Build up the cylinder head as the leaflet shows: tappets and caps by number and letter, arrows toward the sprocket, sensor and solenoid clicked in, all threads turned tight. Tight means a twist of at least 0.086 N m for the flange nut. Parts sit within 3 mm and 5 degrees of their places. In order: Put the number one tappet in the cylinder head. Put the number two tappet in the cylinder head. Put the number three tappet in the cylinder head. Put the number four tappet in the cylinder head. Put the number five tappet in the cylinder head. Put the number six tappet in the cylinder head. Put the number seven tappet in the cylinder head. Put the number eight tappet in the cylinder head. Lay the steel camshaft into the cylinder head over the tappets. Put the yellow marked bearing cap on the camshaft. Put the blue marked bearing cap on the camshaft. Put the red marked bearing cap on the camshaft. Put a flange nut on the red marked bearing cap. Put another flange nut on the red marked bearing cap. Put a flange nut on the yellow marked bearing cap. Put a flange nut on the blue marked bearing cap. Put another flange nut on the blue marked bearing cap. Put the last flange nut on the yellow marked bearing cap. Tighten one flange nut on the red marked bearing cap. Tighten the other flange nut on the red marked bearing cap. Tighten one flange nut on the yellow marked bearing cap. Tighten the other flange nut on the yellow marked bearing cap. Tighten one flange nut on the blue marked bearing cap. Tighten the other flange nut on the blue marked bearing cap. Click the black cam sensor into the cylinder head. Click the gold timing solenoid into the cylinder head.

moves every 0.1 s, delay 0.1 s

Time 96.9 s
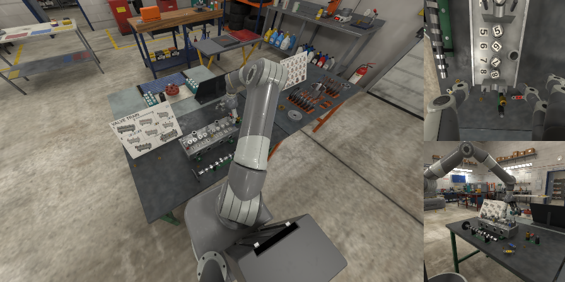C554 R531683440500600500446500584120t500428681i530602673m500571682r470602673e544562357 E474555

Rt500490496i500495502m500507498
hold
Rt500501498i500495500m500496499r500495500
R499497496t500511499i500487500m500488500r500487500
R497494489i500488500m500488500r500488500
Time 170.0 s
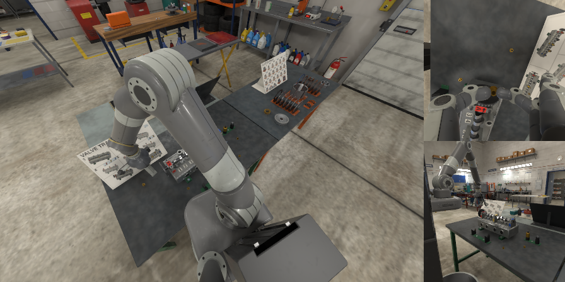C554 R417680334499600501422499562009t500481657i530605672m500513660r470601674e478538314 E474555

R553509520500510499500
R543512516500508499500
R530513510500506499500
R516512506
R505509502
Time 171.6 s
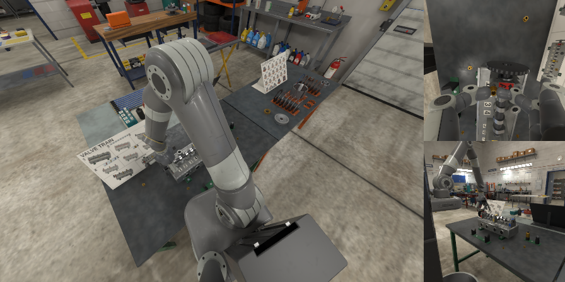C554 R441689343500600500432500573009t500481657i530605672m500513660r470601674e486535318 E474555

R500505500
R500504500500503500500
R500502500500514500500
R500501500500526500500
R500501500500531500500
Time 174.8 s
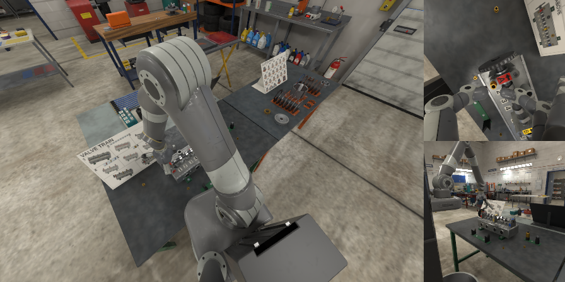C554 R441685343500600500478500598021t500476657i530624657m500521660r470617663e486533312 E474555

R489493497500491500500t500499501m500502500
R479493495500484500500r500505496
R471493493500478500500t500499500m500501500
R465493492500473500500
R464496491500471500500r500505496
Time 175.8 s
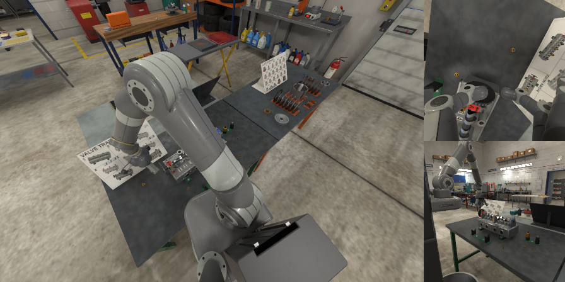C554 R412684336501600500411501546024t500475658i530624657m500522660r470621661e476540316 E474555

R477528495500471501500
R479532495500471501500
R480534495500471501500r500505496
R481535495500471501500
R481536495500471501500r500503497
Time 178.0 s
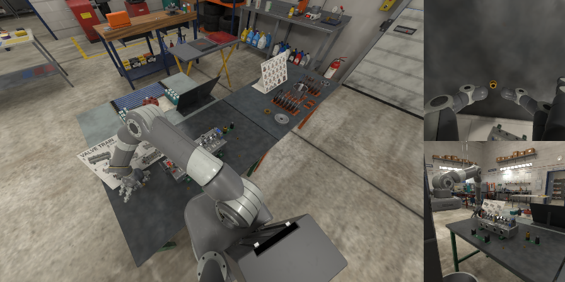C554 R386730330500600500432500427024t500475658i530624657m500522660r470625656e449585332 E474555

R500512501
R500511500501501501500
R500510500
R501508500500501500500
R500504500
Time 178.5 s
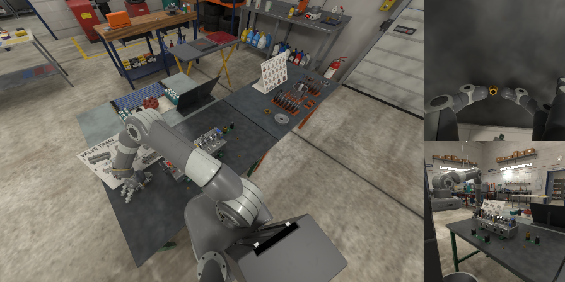C554 R386737330500600500429500429024t500475658i530624657m500522660r470625656e447589332 E474555

hold
Rt500504500m500496500
Rt500505500
Rm500496500
Rt500503501m500496501
Rt500503501m500496501
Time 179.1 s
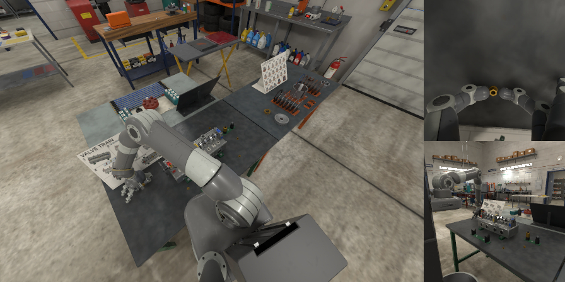C554 R386737330500600500429500430016t500479657i530624657m500519659r470625656e446590332 E474555

Rm500496501
Rt500504500m500495500
Rt500500499m500499499r500499501
Rt500501499i500496503m500496498r500495504
Rt500501498i500493506m500496497r500493506
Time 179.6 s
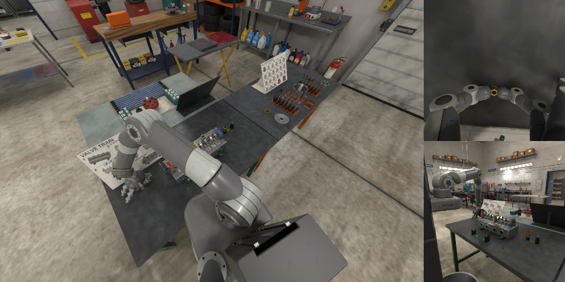C554 R386737330500600500429500430010t500482658i530624657m500515660r470625657e446589332 E474555

Rt500502499i500492506m500495498r500493506
Ri500492506r500492506
Ri500492506r500492506
Rt500503499i500492506r500492506
Ri500492506r500492506
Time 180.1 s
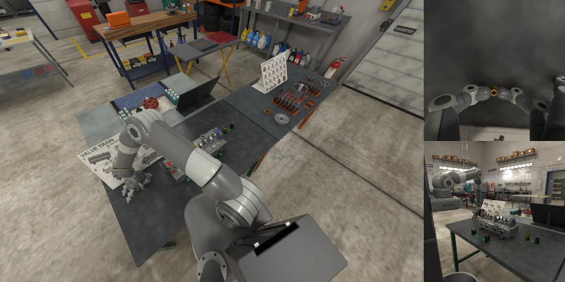C554 R386737329499600499429499430010t500481657i530618663m500514660r470618663e447589332 E474555

hold
R502498502i500492505r500492505
R502493502
R501486501i500492505r500492505
R501477500i500492505r500492505
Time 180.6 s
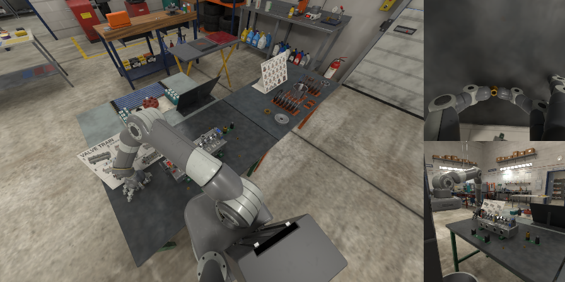C554 R386735330499600499429499430010t500482657i530610668m500514660r470610668e447588332 E474555

R504463501501502499500i500493504r500492505
R508452504500504500500i500494504
R515448507500507500500
R521449511500510499500
R524450513499512499500
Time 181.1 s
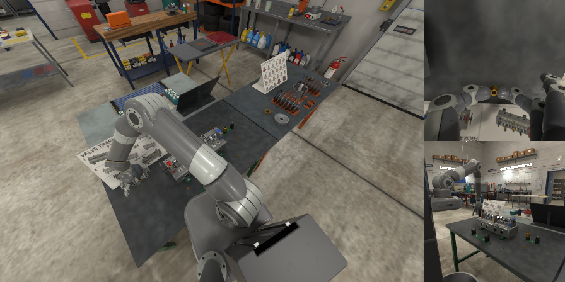C554 R390714331499600501425500434010t500482657i530601673m500514660r470601673e455570331 E474555

R525451513499513499500
R527451513500513499500
R529454514500513499500
R536462518499515499500
R542474522499516499500
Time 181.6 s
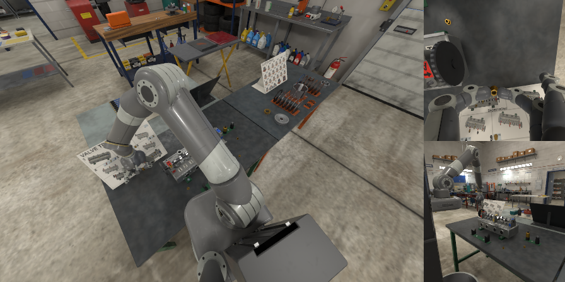C554 R404687339499600501411500454010t500482657i530600674m500514660r470601674e474548328 E474555

R546490525499515499500
R546502524499513499500
R538510520500510499500
R528512515500507499500
R516512508500505500500
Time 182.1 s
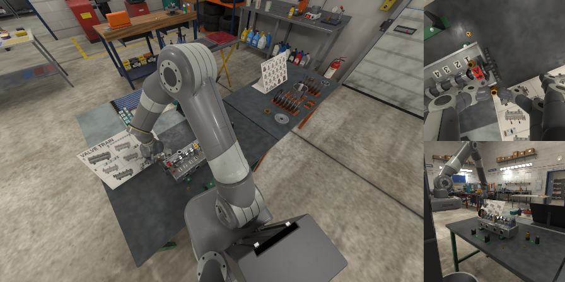C554 R427683351500600500403500478010t500482657i530600674m500514660r470601674e489540328 E474555

R507510503
R502506500
R500502500
hold
R500500500
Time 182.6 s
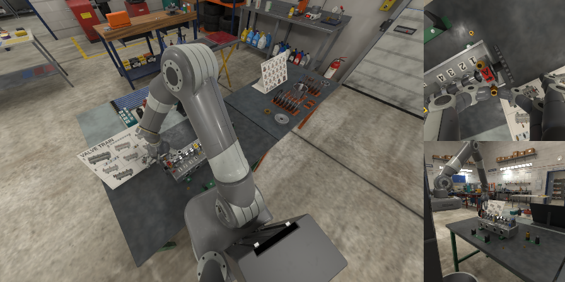C554 R432687353500600500402500482010t500482657i530600674m500514660r470601674e490541330 E474555

hold
R500501500
hold
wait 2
R501502500
R501505501
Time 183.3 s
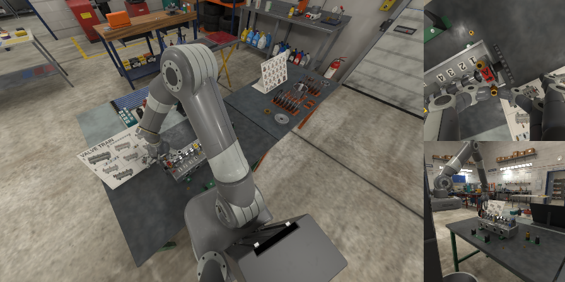C554 R432687353500600500402500482010t500482657i530600674m500514660r470601674e489541330 E474555

R501507501
R500506500
R500504499
R500503500500502500500
R501502501500512500500e498501501
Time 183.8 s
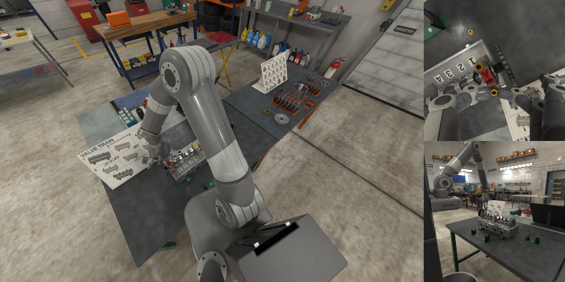C554 R432690353500600500402500482010t500482657i530600674m500514660r470601674e488542331 E474555

R500501501500523500500
R500500500500528500500
R500500500500527500500
R500500500500517500500
R500500500500507500500
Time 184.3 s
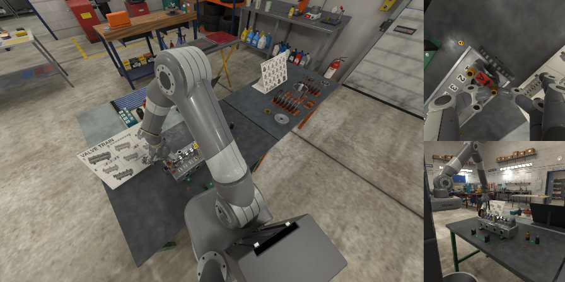C554 R432691353500600500402500522010t500482658i530600674m500514660r470601674e485542329 E474555

R500500500500503500500
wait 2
Rt500502499m500496498
Rt500501500m500499500
Rt500499500m500501500
Rt500498500m500502500
Rt500496500m500504500
Rt500495500m500505500
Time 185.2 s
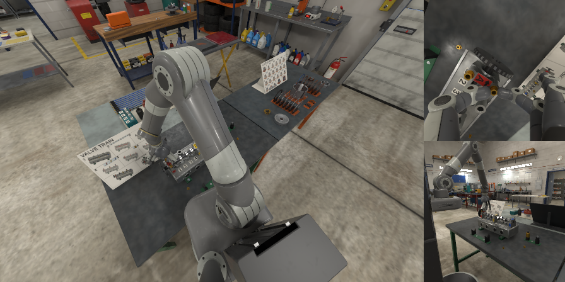C554 R432691353500600500404500529012t500481658i530600674m500516660r470601674e485542328 E474555

hold
Rt500498500i500512493m500503500r500512493
Ri500515490r500516490
Ri500515490r500516489
R500498500i500512491r500512491
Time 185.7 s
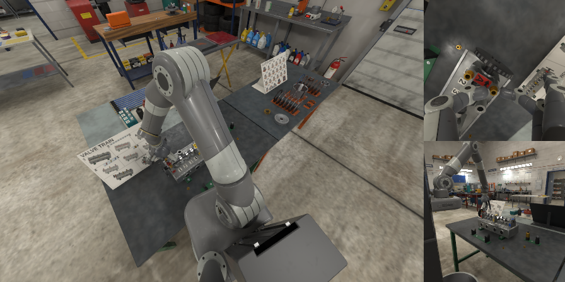C554 R432691353500600500404500529021t500476658i530609669m500521660r470610669e485542328 E474555

R501494500i500510492r500509492
R501490500i500507494
R500487500r500504497
R500486500i500502498
R500491500
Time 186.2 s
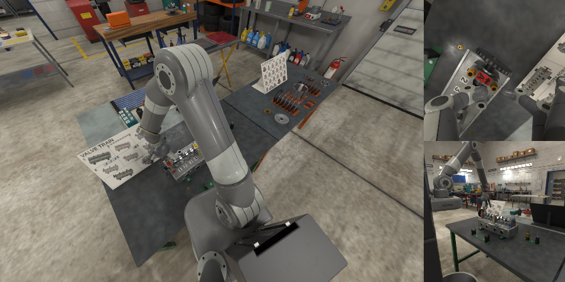C554 R432687353500600500404500529022t500476658i530623658m500521660r470623658e487540327 E474555

Ri500501499
hold
hold
R500491500
R500479500
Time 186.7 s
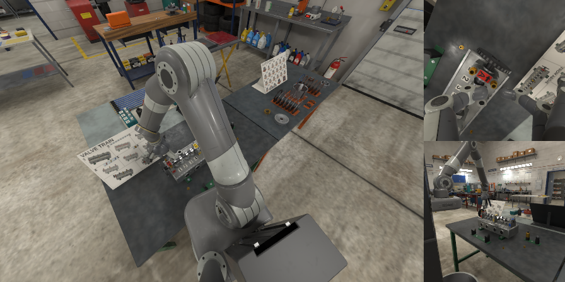C554 R432685353500600500404500529022t500476658i530624657m500521660r470625657e488539326 E474555

R501463500
R500450500
R500449500
R500455499
R500468500
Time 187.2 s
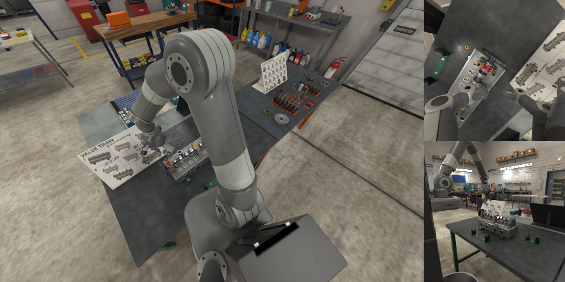C554 R432664353499600501404499529022t500476658i530624657m500521660r470625657e497530316 E474555

R500481500
R500492501
hold
R500500500
hold
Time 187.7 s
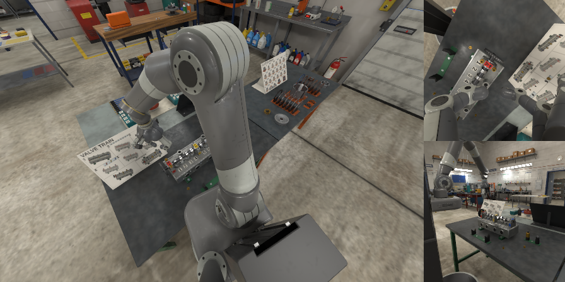C554 R432654353500600500404500529022t500476658i530624657m500521660r470625657e501527311 E474555

B500500501
B500500504
B500500510
B500500517
B500500525
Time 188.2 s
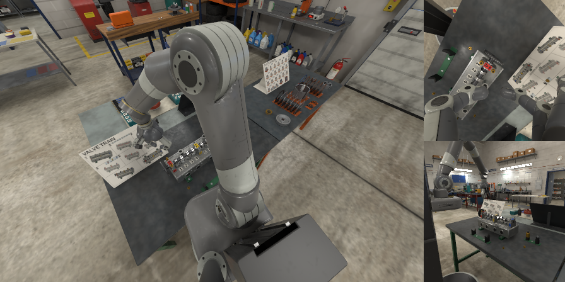C554 R432654353500600500404500529022t500476658i530624657m500521660r470625657e501527311 E474555

B500500531
B500500538
B500500544
R499500499 B500500550
B500500555
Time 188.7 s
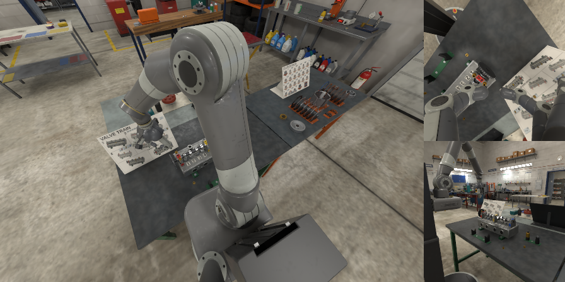C554 R432654353500600500404500529022t500476658i530624657m500521660r470625657e502527312 E474555

B500500560
B500500564
B500500569
B500500573
B500500576
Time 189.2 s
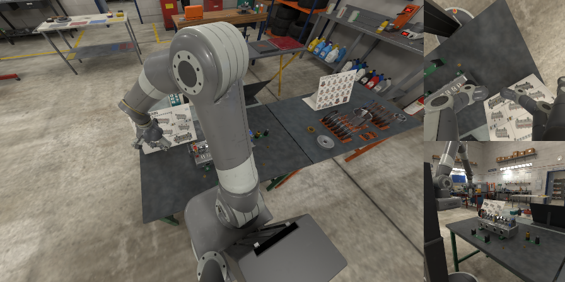C554 R432654353500600500404500529022t500476658i530624657m500521660r470625657e502527312 E474555

R500500499 B500500578
B500500581
B500500582
B500500582
B500500582
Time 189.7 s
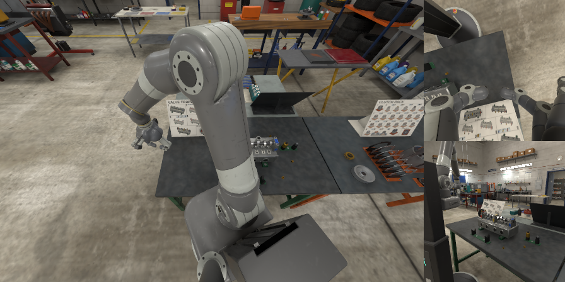C554 R432654353500600500404500529022t500476658i530624657m500521660r470625657e502527312 E474555

B500500582
B500500581
B500500579
B500500577
B500500574
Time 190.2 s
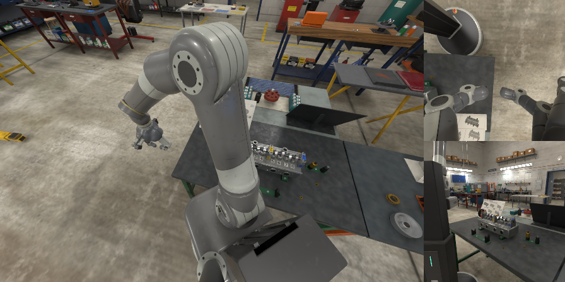C554 R432654353500600500404500529022t500476658i530624657m500521660r470625657e502527312 E474555

B500500570
B500500566
B500500562
B500500557
B500500552
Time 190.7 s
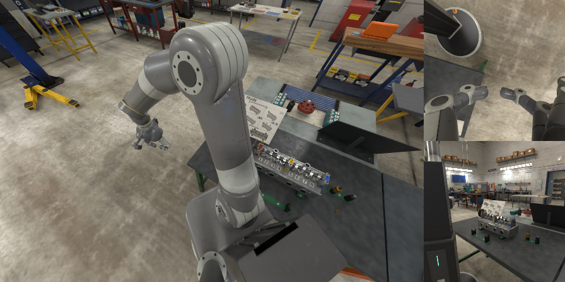C554 R432654353500600500404500529022t500476658i530624657m500521660r470625657e502527312 E474555

R501500501 B500500546
B500500540
B500500533
B500500526
B500500519
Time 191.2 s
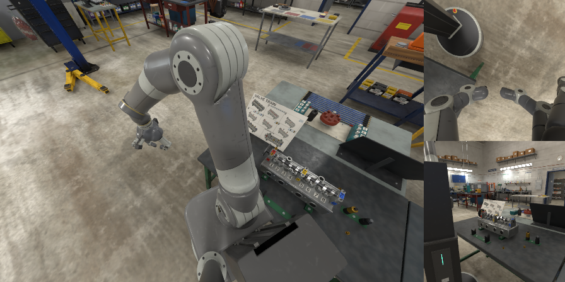C554 R432654353500600500404500529022t500476658i530624657m500521660r470625657e501527311 E474555

B500500513
R501499501
B495500501
B483500500
B470500499
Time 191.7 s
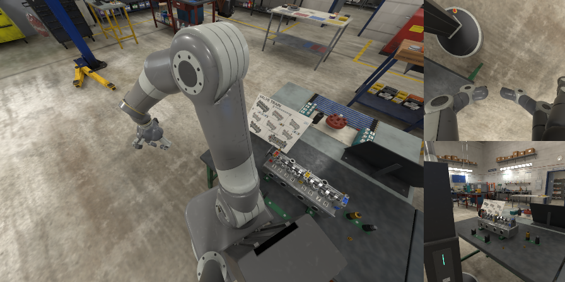C555 R432655353500600500404500529022t500476658i530624657m500521660r470625657e501527311 E474555

B459500499
B449500500
B443500500
R501500499 B440500500
B440500500
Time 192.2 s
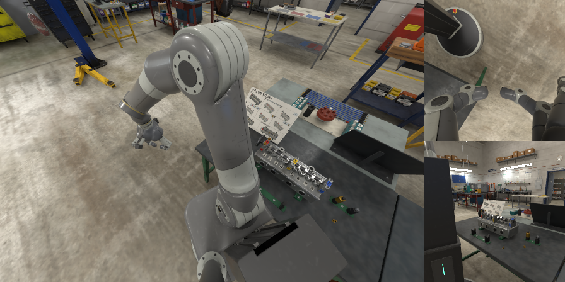C554 R432654353500600500404500529022t500476658i530624657m500521660r470625657e499527314 E474555

B443500500
B449500500
B459500500
B470500500
B483500500
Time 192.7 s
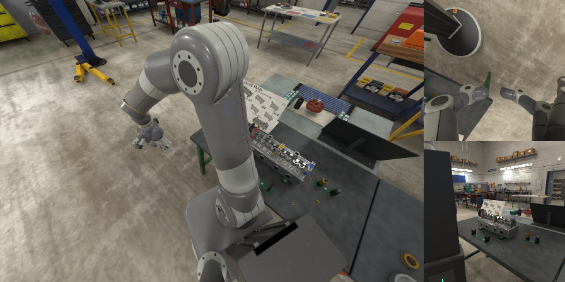C554 R432654354500600501404499529022t500476658i530624657m500521660r470625657e500527313 E474555

B495500498
B500500492
B501500482
B500500472
R501499500 B500500463
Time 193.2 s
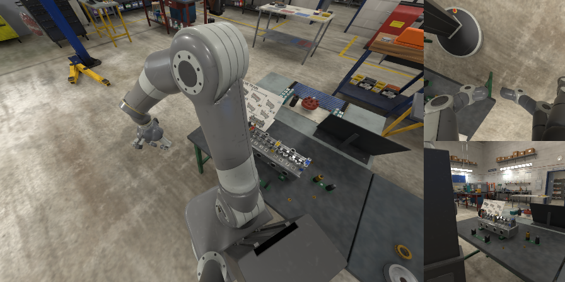C554 R432654353500600500404500529022t500476658i530624657m500521660r470625657e500527311 E474555

R501500501 B500500454
B500500446
R501500501 B500500439
B500500434
B500500429
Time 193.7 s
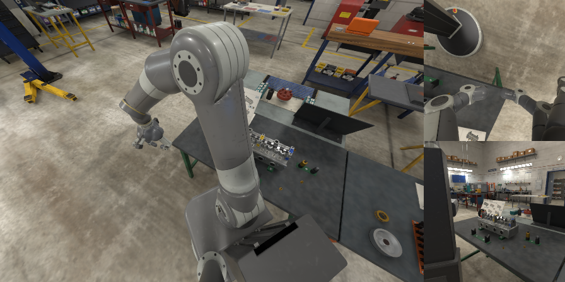C554 R432654354500600500404500529022t500476658i530624657m500521660r470625657e500527310 E474555

B500500425
B500500422
B500500421
B500500421
B500500422
